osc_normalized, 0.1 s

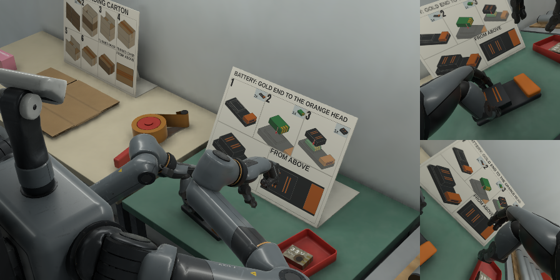R 563 -69 145, 31 -12 -94, 94 17 28, 62, tips 17 8 124, 27 86 125, 6 86 124, -13 40 66. L 505 100 39, 0 -32 -95, -100 6 -2, 52, tips 18 -13 124, 27 -82 125, 6 -82 124, -14 -43 57. Camera -312 -972 1173, 51 64 -57, 76 -65 -5

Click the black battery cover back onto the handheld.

[0.000, 0.000, 0.000, 0.000, 0.000, 0.000, -0.29, 0.000, 0.000, 0.000, 0.000, 0.000, 0.000, 0.000, 0.000, 0.000, 0.000, 0.000, 0.000, 0.000, 0.000, 0.004, 0.000, 0.006, -0.002, 0.22, 0.000, 0.000, 0.000, 0.000, 0.000, 0.000, 0.000, 0.000, 0.000, 0.000, 0.000, 0.000]
